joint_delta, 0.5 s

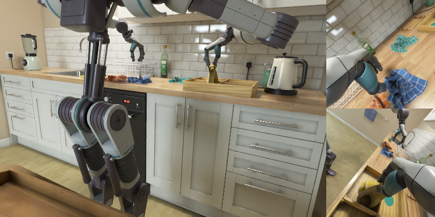R joints 68 55 -54 96 104 -78 -56, 643 -250 1067, 0 2 -100, 1 100 2, 0, tips 20 45 154, 29 65 155, 6 65 155. L joints 122 65 -124 111 68 -43 42, 680 324 1084, 1 1 -100, -97 26 0, 45, tips 22 -25 153, 30 -91 154, 6 -91 155. Torso joints 552. Base. Camera -654 -606 1128, 86 45 -25, 47 -88 3

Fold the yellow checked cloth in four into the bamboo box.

R458528519460566518410500t505533487i500482492m501488494 L498499499499500501500501t500500500i500500500m500500500 B500500500
